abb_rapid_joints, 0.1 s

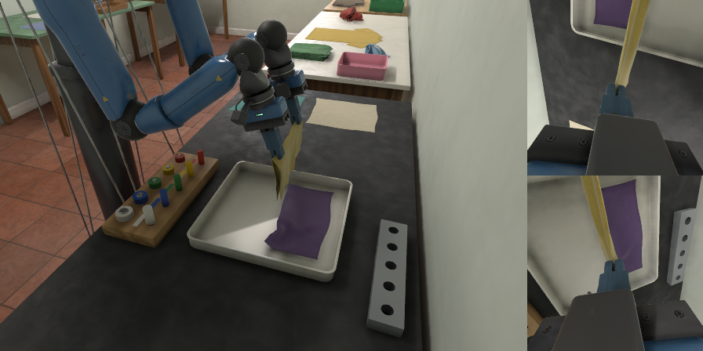R joints -10 11 116 -4 -108 -82, 528 -148 173, 33 0 -95, 95 1 33, 2. L joints -26 15 109 -9 -107 -68, 527 36 173, 33 0 -94, -94 -1 -33, 3. Torso joints 711. Base. Camera 710 -812 594, -25 78 -58, 95 31 0
T_ROB_R: MoveAbsJ [-10.3,10.7,115.7,-3.6,-107.6,-81.7], vmax, fine, tool0;
T_ROB_R: g_MoveTo 2.3;
T_ROB_L: MoveAbsJ [-25.7,15.3,109.1,-8.7,-106.8,-67.6], vmax, fine, tool0;
T_ROB_L: g_MoveTo 2.7;
Set_torso [711.4];
Set_base [0.0,0.0,0.0];

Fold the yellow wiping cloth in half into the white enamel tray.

T_ROB_R: MoveAbsJ [-5.4,10.3,116.1,-2.0,-107.7,-86.0], vmax, fine, tool0;
T_ROB_R: g_MoveTo 0.0;
T_ROB_L: MoveAbsJ [-29.3,17.7,105.5,-9.3,-106.3,-64.7], vmax, fine, tool0;
T_ROB_L: g_MoveTo 5.8;
Set_base [0.1,0.0,0.0];
